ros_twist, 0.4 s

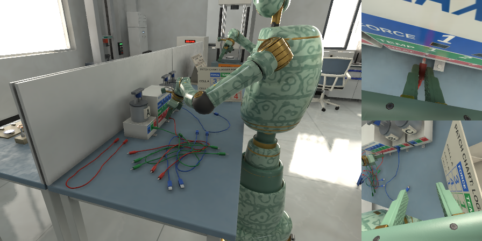R 353 -459 314, 35 55 -75, 26 -83 -49, 50. L 536 116 52, 43 1 -90, 3 -100 0, 12. Base. Camera 122 1119 499, 29 -87 -40, -95 -32 1

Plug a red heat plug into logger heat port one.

right_twist: {linear: {x: 0.000, y: 0.000, z: 0.000}, angular: {x: 0.00, y: 0.00, z: 0.00}}
right_gripper: {position: 0.050}
left_twist: {linear: {x: 0.016, y: 0.001, z: 0.000}, angular: {x: 0.00, y: 0.00, z: -0.01}}
left_gripper: {position: 0.000}
cmd_vel: {linear: {x: 0.000, y: 0.000}, angular: {z: 0.000}}
